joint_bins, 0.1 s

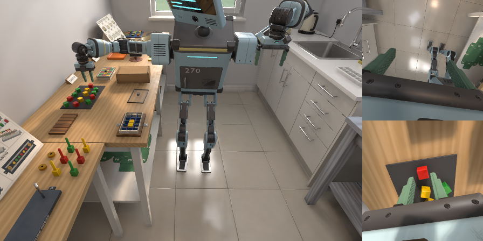R joints -48 52 89 91 -99 101 -45, 113 -741 63, -1 1 -100, -14 99 1, 34. L joints 30 129 26 122 -43 90 -140, 332 320 299, 0 0 -100, 0 -100 0, 110. Torso joints 395. Base. Camera 1331 -51 675, -80 -5 -60, -6 100 1

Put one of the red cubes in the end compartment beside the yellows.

128 128 126 128 128 127 129 78 128 128 128 128 128 128 128 255 128 128 128 128
